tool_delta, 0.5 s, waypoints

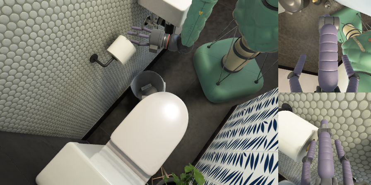R -76 636 493, -96 0 28, 14 -88 46, 55. L 939 467 264, 0 100 0, -98 0 -21, 102. Camera 1460, -6 95 31, 100 7 0

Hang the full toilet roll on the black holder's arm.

R532485533499498503500 L500501500500500500500
